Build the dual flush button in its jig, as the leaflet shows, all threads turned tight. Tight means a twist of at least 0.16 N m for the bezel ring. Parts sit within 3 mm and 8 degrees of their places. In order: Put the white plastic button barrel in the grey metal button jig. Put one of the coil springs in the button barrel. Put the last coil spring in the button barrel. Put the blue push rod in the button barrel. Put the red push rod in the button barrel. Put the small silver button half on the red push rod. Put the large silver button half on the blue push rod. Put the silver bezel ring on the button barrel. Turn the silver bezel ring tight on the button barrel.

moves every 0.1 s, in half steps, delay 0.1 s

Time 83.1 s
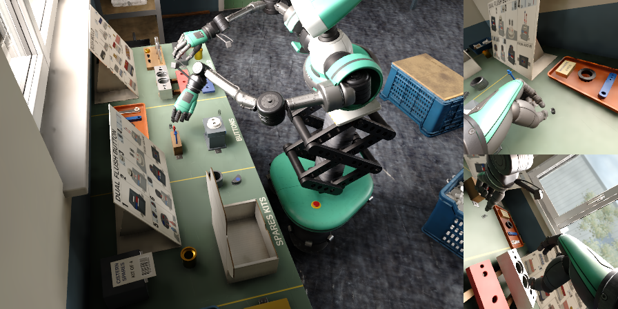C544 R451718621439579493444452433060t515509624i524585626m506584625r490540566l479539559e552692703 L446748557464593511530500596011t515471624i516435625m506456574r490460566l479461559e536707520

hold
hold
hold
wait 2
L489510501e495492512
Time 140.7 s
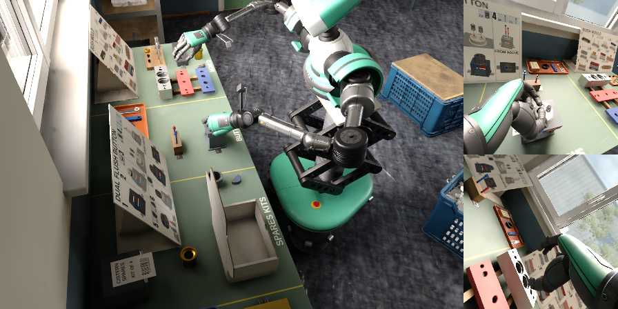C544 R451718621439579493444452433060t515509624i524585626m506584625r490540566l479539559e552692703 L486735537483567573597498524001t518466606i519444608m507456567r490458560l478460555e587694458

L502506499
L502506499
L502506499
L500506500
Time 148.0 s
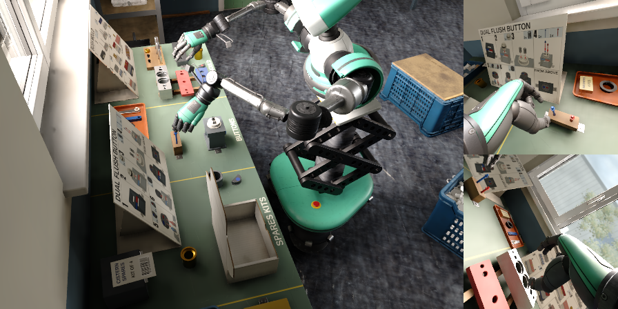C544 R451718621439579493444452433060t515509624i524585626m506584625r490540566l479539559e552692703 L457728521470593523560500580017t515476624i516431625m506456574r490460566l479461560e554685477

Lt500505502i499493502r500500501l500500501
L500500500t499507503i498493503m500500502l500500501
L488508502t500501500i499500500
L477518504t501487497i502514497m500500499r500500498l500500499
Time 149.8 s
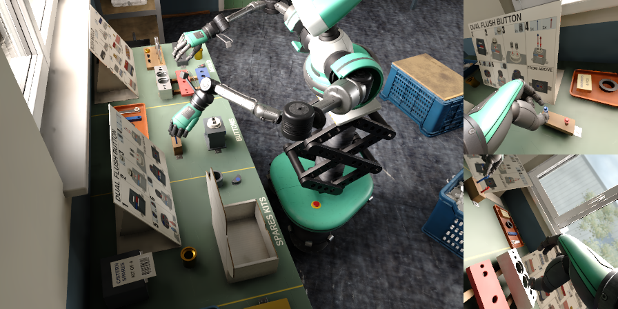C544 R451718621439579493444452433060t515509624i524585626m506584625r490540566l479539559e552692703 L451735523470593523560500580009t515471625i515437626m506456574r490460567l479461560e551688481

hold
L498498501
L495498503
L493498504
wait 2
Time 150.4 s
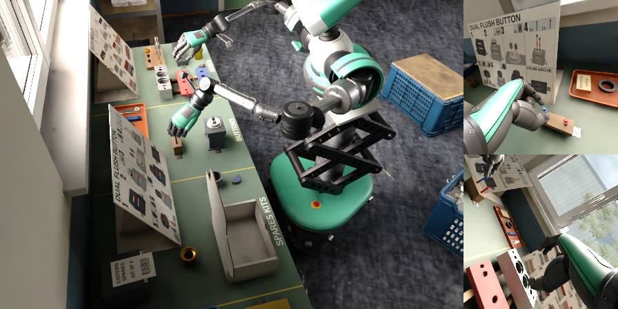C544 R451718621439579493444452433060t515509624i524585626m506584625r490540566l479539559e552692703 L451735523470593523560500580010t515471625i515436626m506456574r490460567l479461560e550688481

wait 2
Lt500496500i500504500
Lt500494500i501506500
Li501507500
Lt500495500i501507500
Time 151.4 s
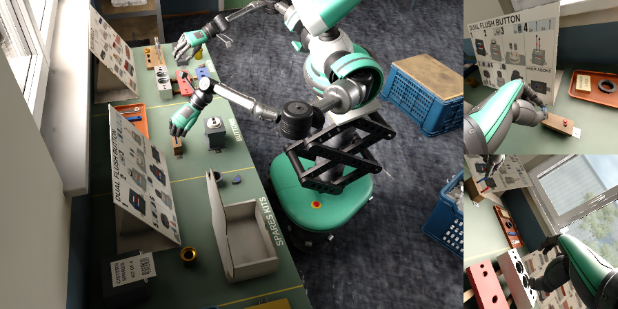C544 R451718621439579493444452433060t515509624i524585626m506584625r490540566l479539559e552692703 L450735523470593523560500580000t515464625i516445627m506457574r490460567l479461560e550688482

Lt501489495i502512495m500500497r500500497l501500497
Lt501488495m500500497r500500497
Lt501488496i501512496m500500497r500500497l501500497
Lm500500497r500500497l501500497
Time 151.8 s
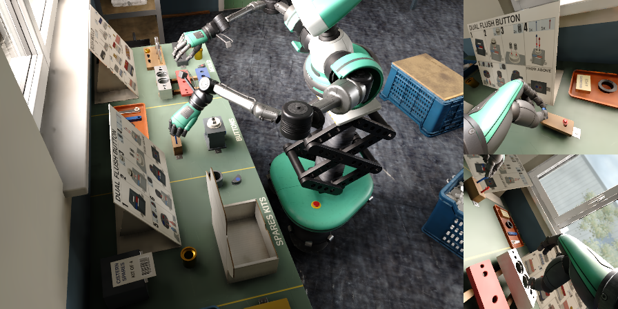C544 R451718621439579493444452433060t515509624i524585626m506584625r490540566l479539559e552692703 L450735523470593523560500580000t515463624i517447626m506456571r490460564l479461557e550688482

Lt503488497m500500497r500500497
Lm500500497r500500497l500500498
hold
Lt502488496m500500497r500499497l500500498
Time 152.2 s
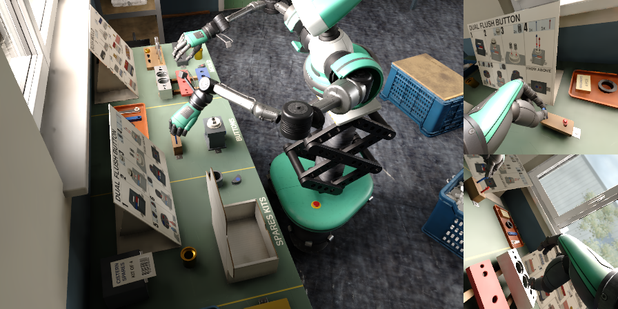C544 R451718621439579493444452433060t515509624i524585626m506584625r490540566l479539559e552692703 L450735523470593523560500580000t515463624i516447626m506456568r490460560l479461554e550688482

hold
L500496500i502512495m500500497l500499498
L501478502
L499458503m500499498r499499499l500499499
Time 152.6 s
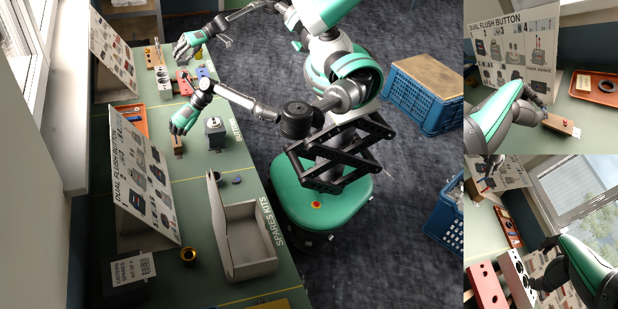C544 R451718621439579493444452433060t515509624i524585626m506584625r490540566l479539559e552692703 L450735523470593523560500580000t515463624i516447626m506456565r490459558l479460552e550688482

L499446503e497472504
L499444503
L510440506498502501500r500498499l500499499
L527434512497508504500
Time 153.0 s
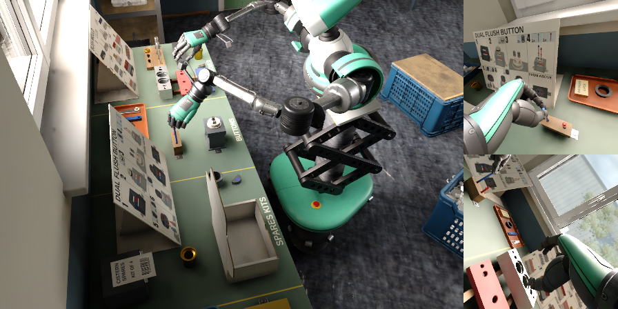C544 R451718621439579493444452433060t515509624i524585626m506584625r490540566l479539559e552692703 L450726523470593523560500580000t515463624i516446626m507455563r490459557l478459551e550684482

L562432520493516508500
L595432529492524511500e554474449
L613432533496530509500e568476441
L614436532502534503500e572482444
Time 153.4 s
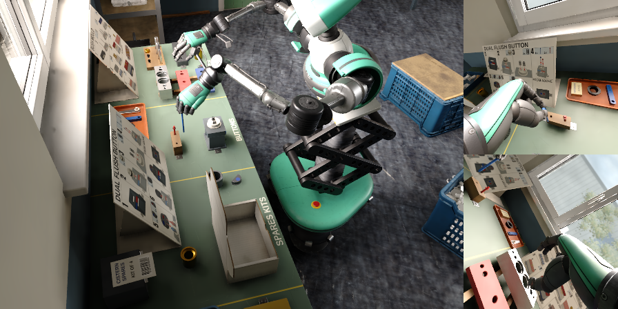C544 R451718621439579493444452433060t515509624i524585626m506584625r490540566l479539559e552692703 L464711528467592523570507571000t515463624i516446626m507455563r490457556l478459551e560678473

L609448531510536497500e568490453
L598464528513534490500
L564500519509522492500
L528532509504510495500
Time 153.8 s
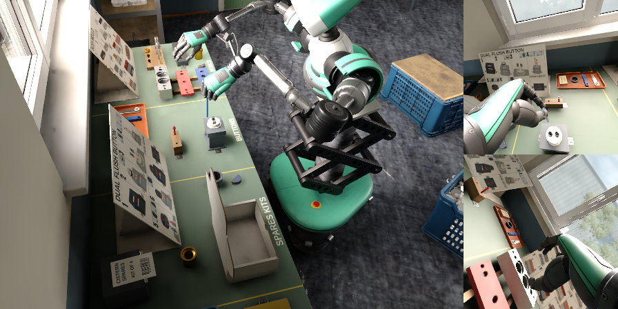C544 R451718621439579493444452433060t515509624i524585626m506584625r490540566l479539559e552692703 L485701534475590535584502554000t515463624i516446626m507455563r490457556l478459551e571677465

L505536502503504496500
L500516500
hold
hold
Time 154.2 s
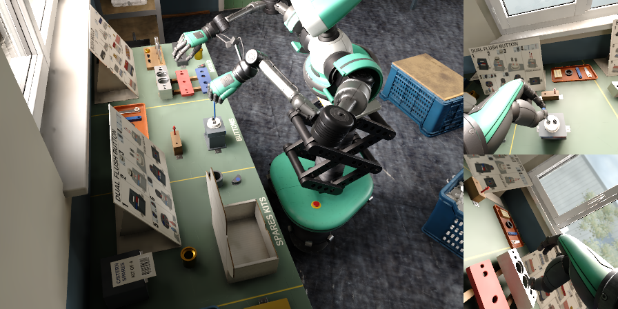C544 R451718621439579493444452433060t515509624i524585626m506584625r490540566l479539559e552692703 L487706535478590537585500552000t515463624i516446626m507455563r490457556l478459551e572680464

hold
hold
hold
L498500497502500499500
L497502495503500498500
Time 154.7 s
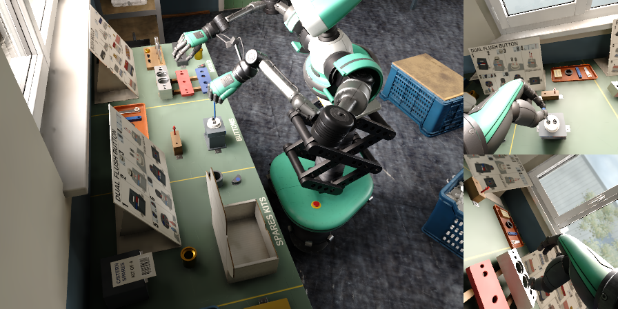C544 R451718621439579493444452433060t515509624i524585626m506584625r490540566l479539559e552692703 L487706535478590537585500552000t515463624i516446626m507455563r490457556l478459551e572680464

L497506495
L499508498502500499500
L500508500
L501508502
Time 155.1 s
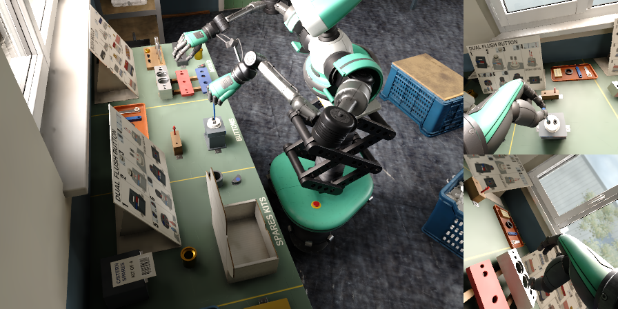C544 R451718621439579493444452433060t515509624i524585626m506584625r490540566l479539559e552692703 L486708534479590538585498552000t515463624i516446626m507455563r490457556l478459551e573680464

L500510500
L500512500
L500512500
L500512500
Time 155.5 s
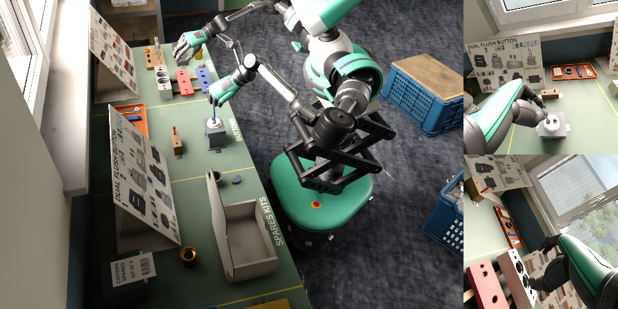C544 R451718621439579493444452433060t515509624i524585626m506584625r490540566l479539559e552692703 L486710534479590539585498552000t515463624i516446626m507455563r490457556l478459551e573681464

L500512500
L500512500
L500512500
L500512500
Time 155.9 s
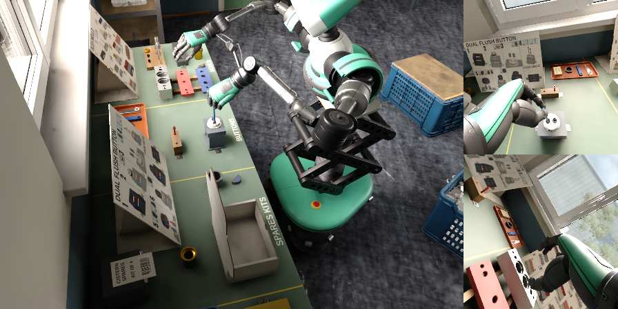C544 R451718621439579493444452433060t515509624i524585626m506584625r490540566l479539559e552692703 L486712534479590539585498552000t515463624i516446626m507455563r490457556l478459551e573683463

L500512500t503488496i502511496
L502510499
L502506499
hold
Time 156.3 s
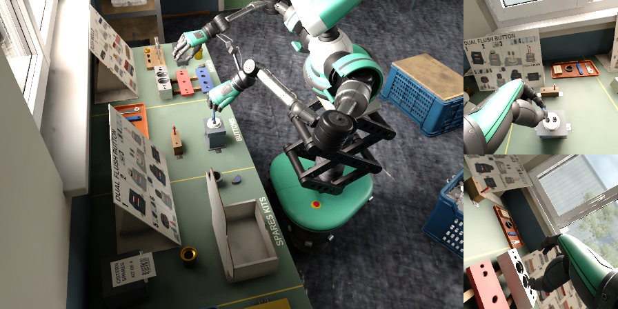C544 R451718621439579493444452433060t515509624i524585626m506584625r490540566l479539559e552692703 L486715534479590539585498552000t515463624i516446626m507455563r490457556l478459551e573683463

hold
hold
L500514500
L500530500e503504498
L500538500
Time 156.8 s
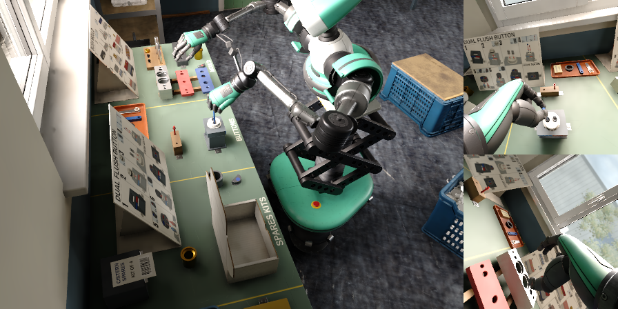C544 R451718621439579493444452433060t515509624i524585626m506584625r490540566l479539559e552692703 L486717534479590539585498552000t515463624i517446626m507455563r490457556l478459551e573684463

L500536500
L503538501
L501538502
L500538500
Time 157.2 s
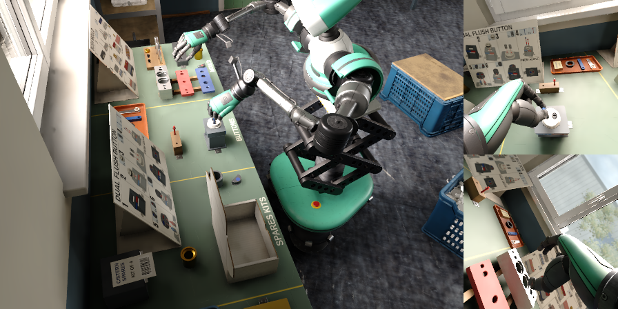C544 R451718621439579493444452433060t515509624i524585626m506584625r490540566l479539559e552692703 L486725534479590539585498552000t515463624i517446626m507455563r490457556l478459551e573686463

L500534500
L502522499500498500500
hold
hold
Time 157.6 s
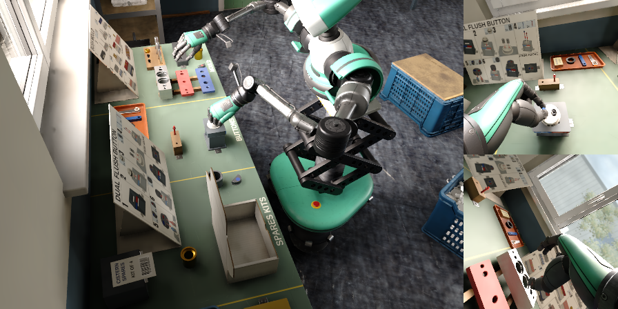C544 R451718621439579493444452433060t515509624i524585626m506584625r490540566l479539559e552692703 L486730534479590539585498552000t516463624i517446626m507455563r490457556l478459551e573689463

hold
Lt501494498i501506498
Lt500501500i500501500
Li500499500
Lt500501500i500498500
Lt500502500i500498500
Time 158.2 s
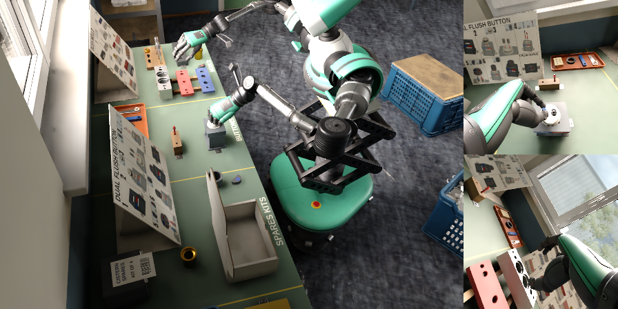C544 R451718621439579493444452433060t515509624i524585626m506584625r490540566l479539559e552692703 L486730534479590539585498553000t515465625i516445626m507455563r490457556l478459551e573689463

Lt500503500i499497500
Lt500509500i499490500m500501504r500502503l500501503
Lt500511500i499487500r500503504
Lt500507500m500501508r500501505l501502506
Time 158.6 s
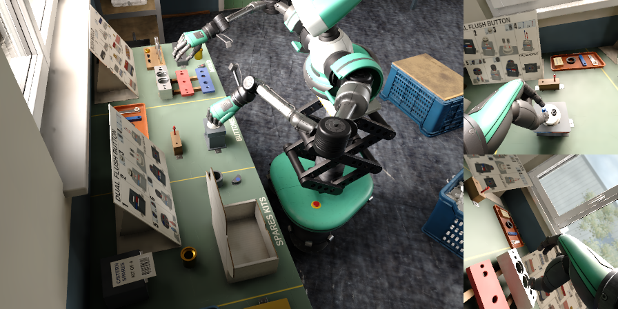C544 R451718621439579493444452433060t515509624i524585626m506584625r490540566l479539559e552692703 L486730534479590539585498553008t515471625i516439626m507456565r490458558l478459552e573689463

Lr500501503l501501503
Lm500499504
Li500500499m500500502r500500502l500500502
Lm500500502r500500502
Lr500500502
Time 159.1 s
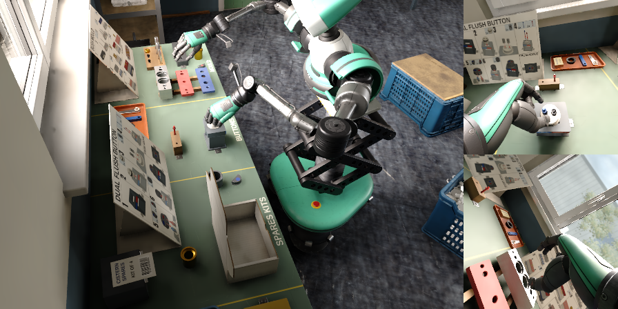C544 R451718621439579493444452433060t515509624i524585626m506584625r490540566l479539559e552692703 L486730534479590539585498553017t515476625i516431625m507457573r490460563l478461557e573689463

Lm500500502r500500502l500500502
L500498500r500500502
L500490500r500500502
L500474500l501500501
L498458501498502501500
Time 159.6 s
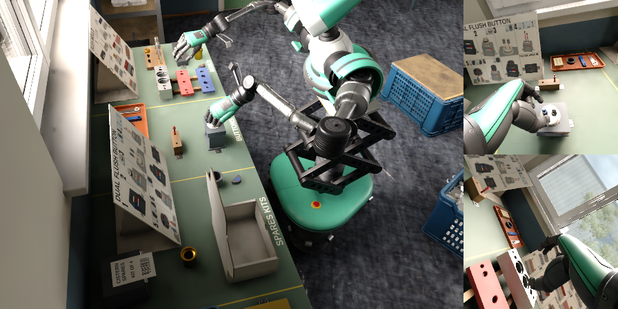C544 R451718621439579493444452433060t515509624i524585626m506584625r490540566l479539559e552692703 L486729534479590539585498553017t515476625i516431625m507457574r490460565l478461559e573689463

L491448500495506503500e497476502
L475442500487518505500e490472506
L453440501474534510500e477470515
L433442503467546514500
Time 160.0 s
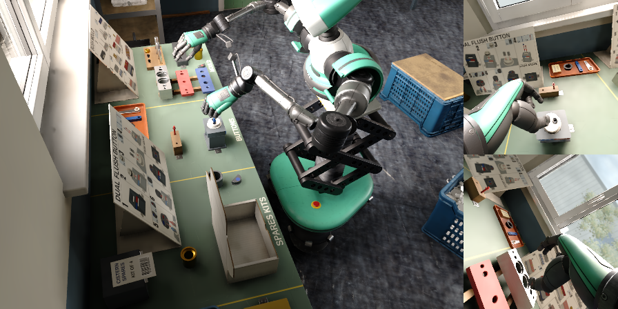C544 R451718621439579493444452433060t515509624i524585626m506584625r490540566l479539559e552692703 L483719534479592535589503545017t515476625i516431625m507457574r490460566l479461560e572684463

L424448504464552513500
L423468502465556508500
L420490501467558502500
L418518500470560496500
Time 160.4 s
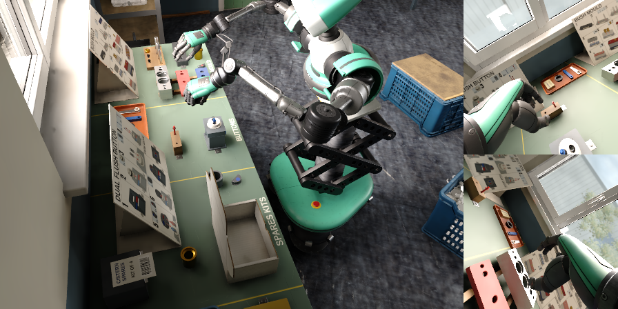C544 R451718621439579494444452433060t515509624i524585626m506584625r490540566l479539559e552692703 L468711534483597518598516507017t515476625i516431625m507457574r490460566l479461560e565680469

L418540500473560488500
L424558499476556486500
L435570502481548486500e436522570
L454574500487534489500e453524556
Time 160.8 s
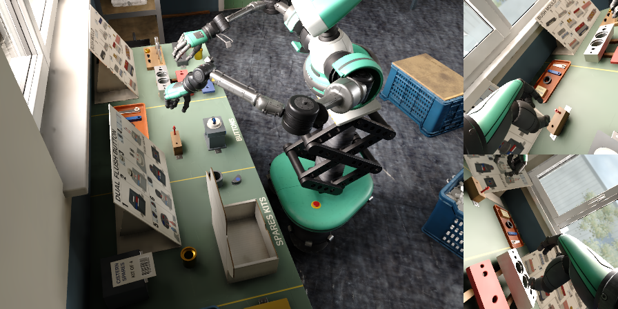C544 R451718621439579494444452433060t515509624i524585626m506584625r490540566l479539559e552692703 L452719534496600505593505465017t515476625i516431625m507457574r490460566l479461560e552682480

L478568501493518495500
L495550498
L501524497
L502506499
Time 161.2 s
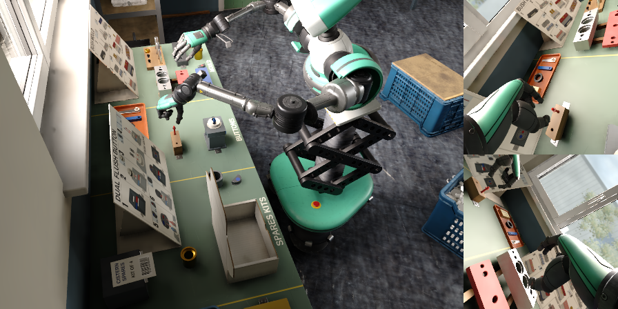C544 R451718621439579493444452433060t515509624i524585626m506584625r490540566l479539559e552692703 L448731534500600500589500454017t515476625i516431625m507457574r490460566l479461560e546687487

hold
hold
hold
hold
L499512507t500496500i500504500
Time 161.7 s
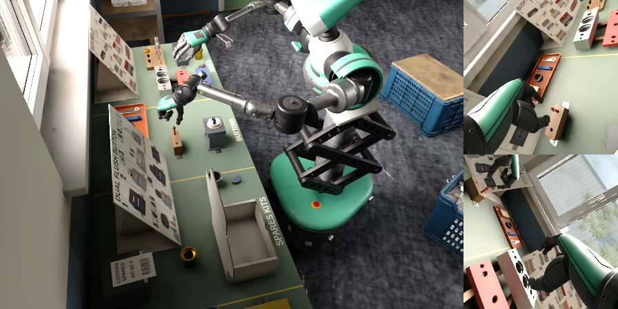C544 R451718621439579493444452433060t515509624i524585626m506584625r490540566l479539559e552692703 L448731534500600500589500454017t515476625i516431625m507457574r490460566l479461560e546687487

L499526514
L499534514t500499500i500501500
L498530508t500495499i500503499m500500499l500500499
L499526503t500499500i500501500m499500500l500501500
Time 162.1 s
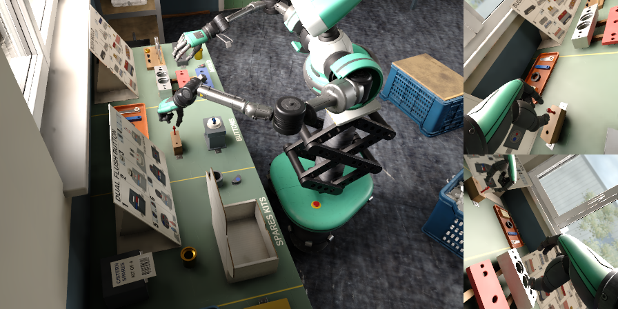C544 R451718621439579493444452433060t515509624i524585626m506584625r490540566l479539559e552692703 L448736536500600500589500454013t515473625i516433625m507457574r490460566l479461560e545689488

L500522500t500497499i500502500l500500499
L500514500t500494498i500505499m500500498r500500498l500500498
Lt500501500i499500500m500500501r500500501l500499500
Lr500500501l500500501
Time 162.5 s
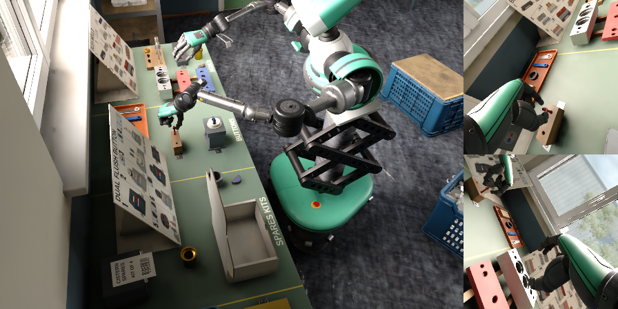C544 R451718621439579493444452433060t515509624i524585626m506584625r490540566l479539559e552692703 L447740536500600500589500454005t515467623i516437624m506457573r490460565l479461558e545691488

hold
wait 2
L503498501t500498500i500501500
Lt500496500i501504500
hold
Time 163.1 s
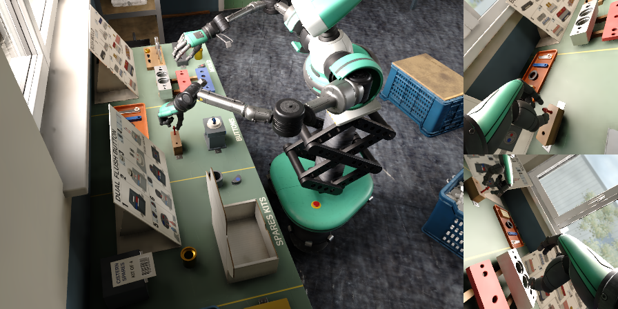C544 R451718621439579493444452433060t515509624i524585626m506584625r490540566l479539559e552692703 L448740536500600500589500454009t515470624i515435625m506457575r490460566l478461560e545691488

Lt500496500i500504500
Lt500497500i500503500
Lt500497500i500504500
Lt499497500i500504500
